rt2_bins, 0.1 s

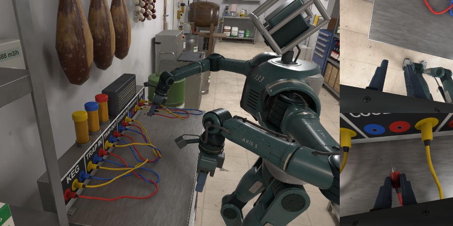R 593 -222 67, 39 8 -92, 16 -99 -1, 16. L 286 378 142, 14 0 -99, 1 -100 0, 32. Base. Camera 273 1003 647, 16 -90 -42, -98 -19 3

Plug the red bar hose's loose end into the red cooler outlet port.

0 133 126 130 128 129 117 254 128 128 128 128 128 128 180 128 128 128
